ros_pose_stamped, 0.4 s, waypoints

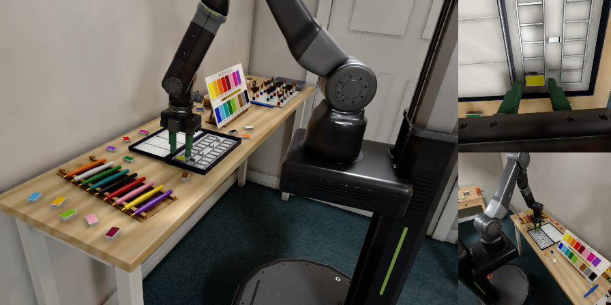R 482 35 38, 1 0 -100, -99 12 0, 41. Base. Camera 98 857 497, 24 -86 -45, -95 -31 7
pose: {position: {x: 0.4818, y: 0.0349, z: 0.0382}, orientation: {x: -0.665, y: 0.747, z: -0.001, w: 0.002}}
gripper: {position: 0.0406}
base: {forward: 0.0000, left: 0.0000, turn_left: 0.000}

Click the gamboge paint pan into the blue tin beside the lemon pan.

pose: {position: {x: 0.5141, y: 0.0978, z: 0.0782}, orientation: {x: -0.809, y: 0.587, z: -0.001, w: 0.002}}
base: {forward: -0.0003, left: -0.0003, turn_left: 0.000}
